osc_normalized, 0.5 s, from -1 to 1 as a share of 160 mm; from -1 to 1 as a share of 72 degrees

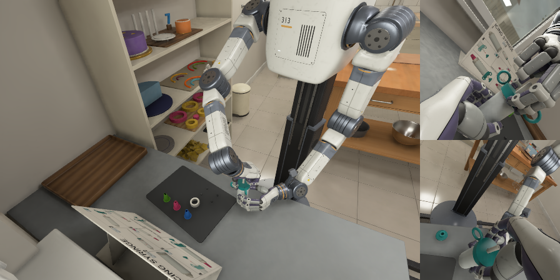R 436 65 139, 1 -3 -100, -98 18 -1, 49, tips 15 13 125, 24 77 126, 6 76 126, -10 41 66, -21 39 60. L 438 64 80, 47 -88 0, -88 -47 -3, 36, tips 15 -20 124, 22 -71 125, 4 -71 125, -12 -72 121, -28 -68 109. Camera 840 399 787, -47 -61 -64, -76 65 -6

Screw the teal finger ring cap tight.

[-0.003, 0.000, -0.007, 0.007, -0.010, -0.322, 0.36, 0.007, 0.121, -0.023, -0.002, -0.068, -0.013, 0.000, -0.059, -0.019, 0.000, 0.000, -0.025, 0.005, 0.003, -0.024, 0.000, 0.000, 0.000, 0.000, 0.000, 0.000, 0.55, 0.000, 0.000, 0.000, 0.000, 0.000, 0.000, 0.000, 0.000, 0.000, 0.000, 0.000, 0.000, 0.000, 0.000, 0.000]
